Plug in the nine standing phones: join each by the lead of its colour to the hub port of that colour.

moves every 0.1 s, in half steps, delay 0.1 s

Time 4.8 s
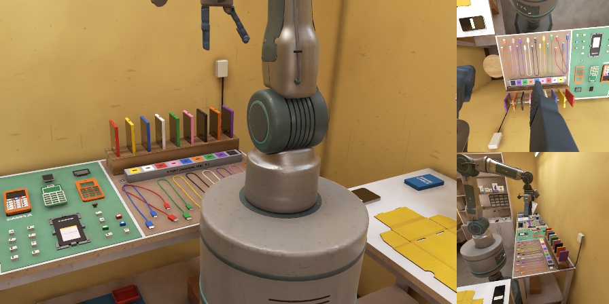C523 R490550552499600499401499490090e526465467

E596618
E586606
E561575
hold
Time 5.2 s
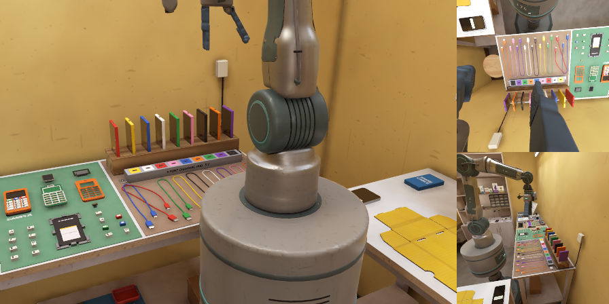C523 R490550552499600499401499490090e526465467

hold
hold
hold
hold
hold
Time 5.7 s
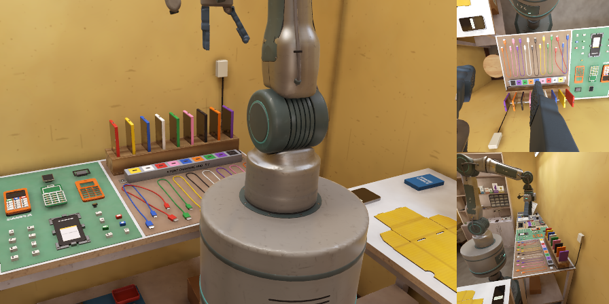C523 R490550552499600499401499490090e526465467

hold
R502502496
R502516496e500518502
R500534498e500536502
R500548498e498548504
R500552498e498546504
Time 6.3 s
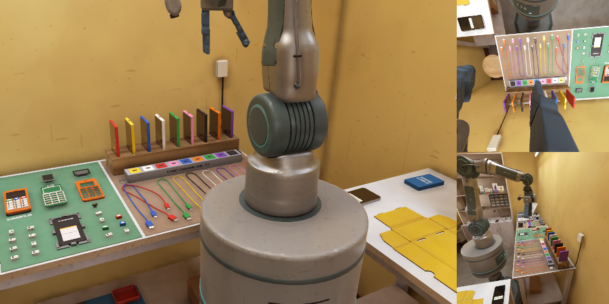C523 R490555552499600499401499490090e526470467

R502548496e500544504
R502544498e500544502
R502540498e500544502
R500540498e500544502
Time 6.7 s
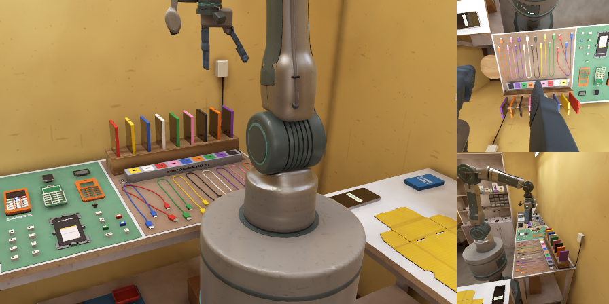C523 R490566552499600499401499490090e526479467

R500538498e500544502
R500536498e500544502
R502526498e500540500
hold
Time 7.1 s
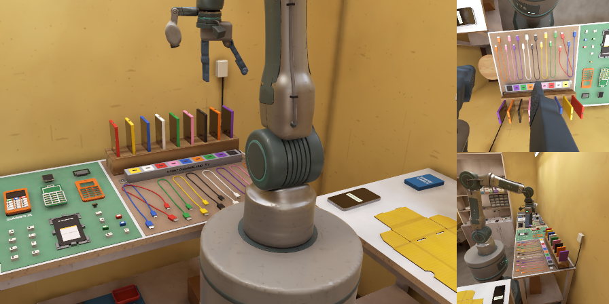C523 R490574552499600499401499490090e526488467

hold
hold
hold
hold
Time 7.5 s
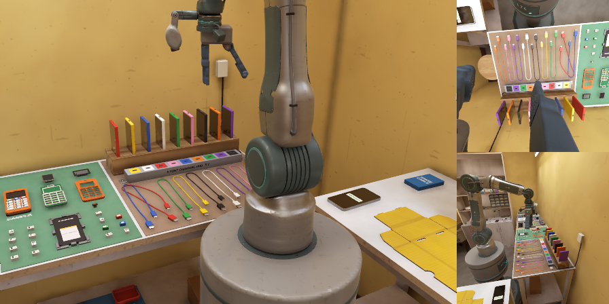C523 R490574552499600499401499490090e526489467

R509506495496498498460
R517518492492498495460
R531536489487496491460
R542550487480494486460
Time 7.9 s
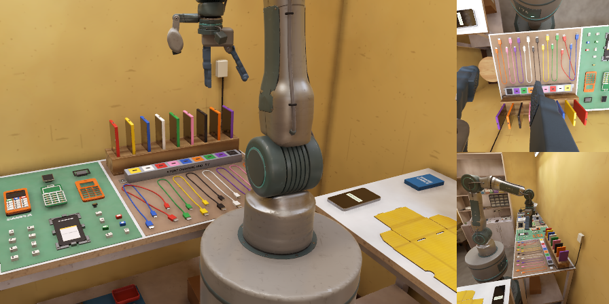C523 R493578551503600494401502488064e525489469

R550560484474492483460
R555566483470492482500
R559566482470490482500
R557566483468490483500
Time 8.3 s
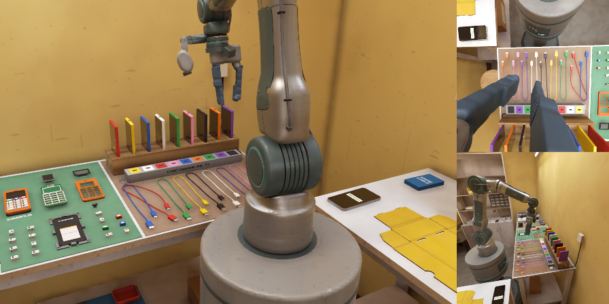C523 R503591548515596476402511481024e522492481

R558566481466492484500
R556566482466492486500
R556566482464492487500
R557564481464492487500
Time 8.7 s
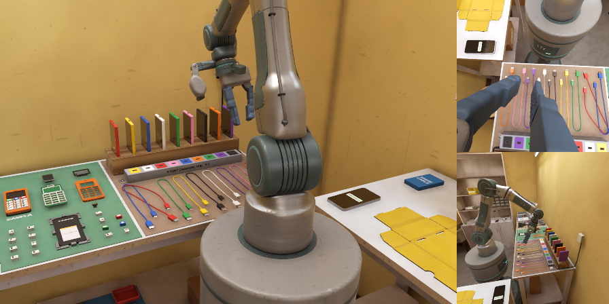C523 R515605545526585455405514472024e519498497

R557566481464494488500
R555564481463494490500
R555564483463494492500
R555564484463494493500
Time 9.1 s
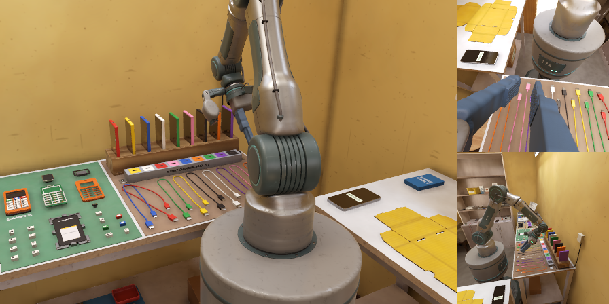C523 R526619541534568436407512464024e518509515

R554564482462496495500
R552562483464496495500
R547562486468496497500
R540560487470494497500
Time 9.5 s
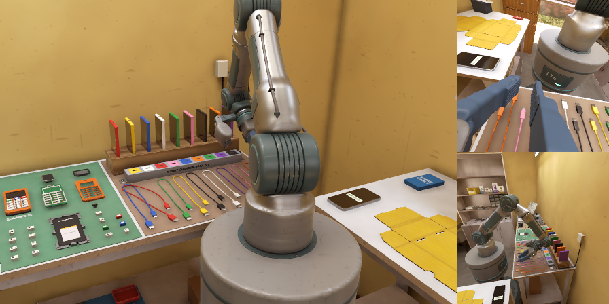C523 R536632538538549421409505459024e520525532

R533558490473494499500
R524550492477494500500
R516536494483496499500
R509522496489498499500
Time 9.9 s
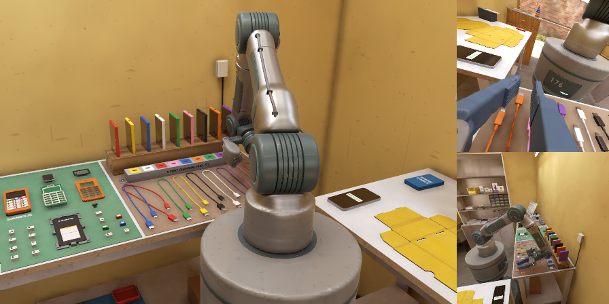C523 R542642537541534415410498456024e521539542

R505510496496498500500
hold
hold
hold
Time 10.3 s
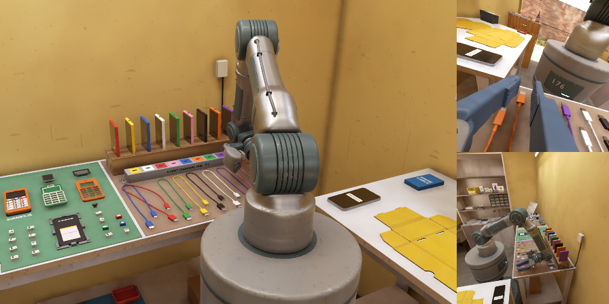C523 R542644537542532415411497455024e521541543

hold
hold
hold
R501496498
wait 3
R503512499
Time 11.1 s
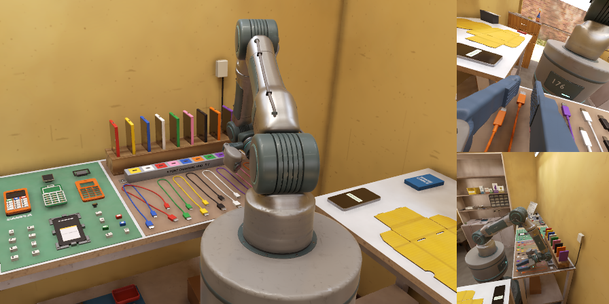C523 R542643537542532415411497455024e521541543

R506526501
R506530501
R503522499
R499514497
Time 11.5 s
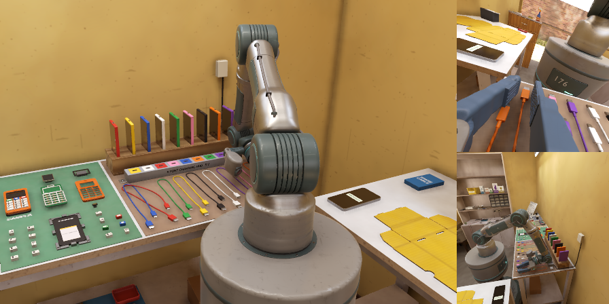C523 R543649537542532415411497455024e522545545

R499510497
R499506497
hold
hold
R501500498502500501476
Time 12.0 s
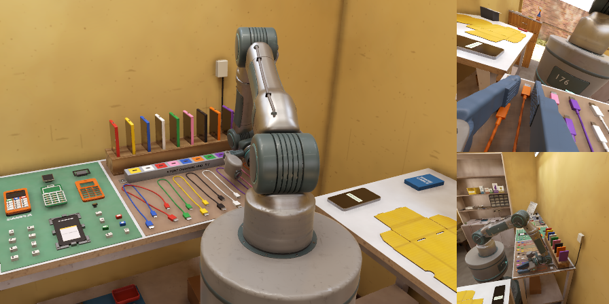C523 R543650537542532415411497455024e521547546

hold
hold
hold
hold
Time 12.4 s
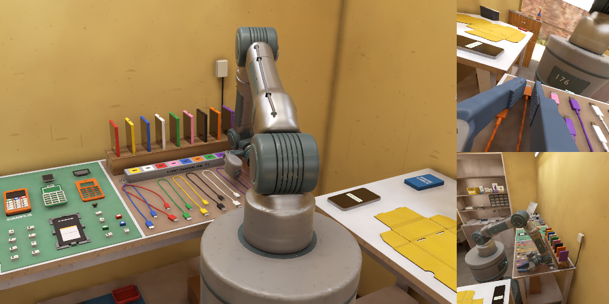C523 R543650537542532415411497455014e522546546

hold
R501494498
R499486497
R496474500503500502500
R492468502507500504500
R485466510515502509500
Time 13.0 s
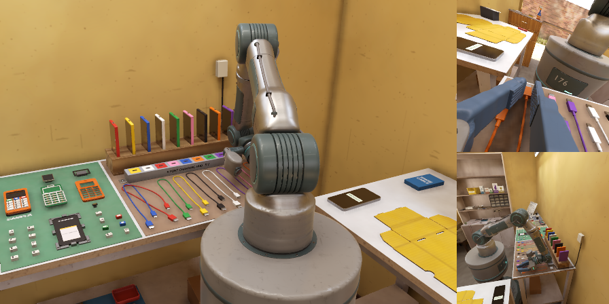C523 R542646538541535416411497455014e521542544

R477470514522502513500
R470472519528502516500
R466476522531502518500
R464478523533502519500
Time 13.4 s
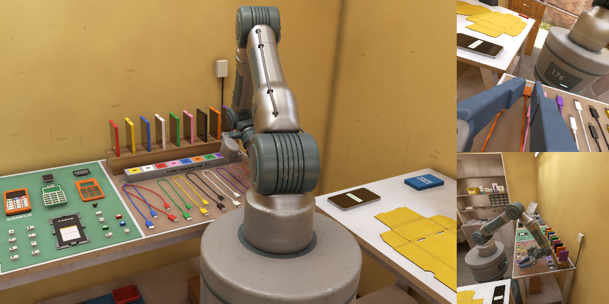C523 R537641542536554423411496456015e521529536

R464478523533502519500
R464476523533502519500
R465476524531500518500
R464476523531500518500
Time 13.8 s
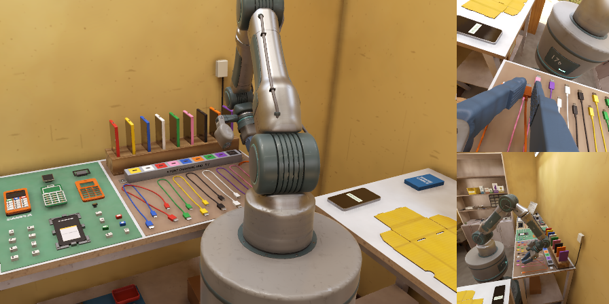C523 R530637547527573438411494455014e521517525

R462478527531502518500
R457482531533502519500
R451486534535500520500
R444490535535500520500
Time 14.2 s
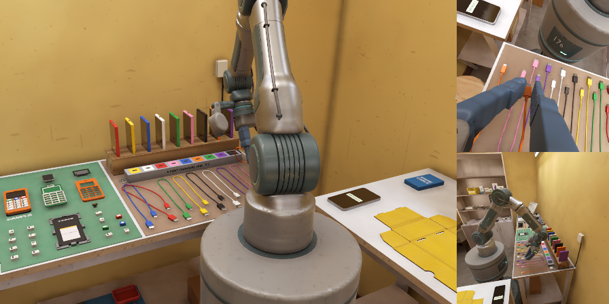C523 R521634553516588456411493454013e521509515

R441492540537500521500
R440494542536500522500
R440492542534498521500
R438492541533498519500
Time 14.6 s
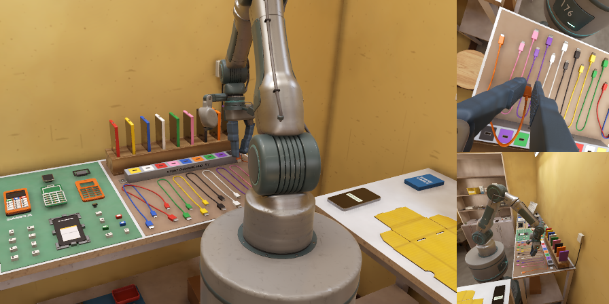C523 R509632561503598479413493452013e521504508

R438492540533500519500
R439492541531500518500
R439492541532500516500
R439492541530500515500
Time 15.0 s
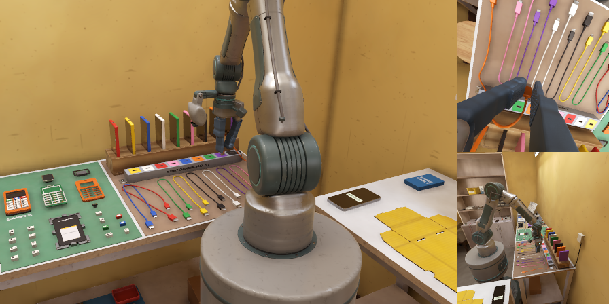C523 R496631570492600501414493450013e519501503

R441494538529500514500
R447502536527502513500
R453512533523502511500
R460522525518502508500
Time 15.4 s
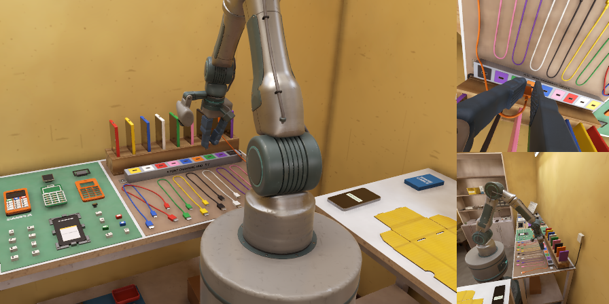C523 R485632578484597519413495450013e516501502

R468526519513502505500
R479520513510502503500
R486512508507500504500
hold
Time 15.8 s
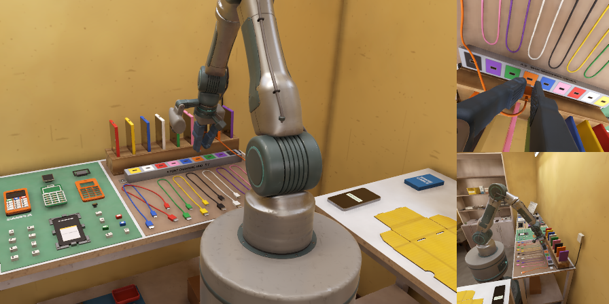C523 R480637581482595526413497451013e513504505

R500500500502500501500
hold
R501498498
hold
